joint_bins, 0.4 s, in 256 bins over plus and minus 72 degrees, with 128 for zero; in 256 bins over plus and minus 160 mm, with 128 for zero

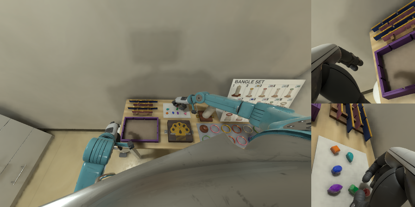R joints 24 52 -51 78 81 -26 -35, 443 -324 821, 4 3 -100, 80 60 5, 9, tips 17 30 106, 18 64 107, 6 44 74. L joints -7 9 -36 132 -20 -88 32, 319 97 951, 0 0 -100, -100 0 0, 96, tips 15 12 123, 21 -106 124, 4 -106 125. Torso joints 436. Base. Camera 100 -24 1482, 54 -19 -82, -33 -94 0

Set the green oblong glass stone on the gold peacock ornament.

128 126 128 124 130 129 124 24 128 128 128 128 128 128 128 128 128 128 128 128 128 128 128 128 255 128 128 128 128 128 128 128 128 128 128 128 128 128
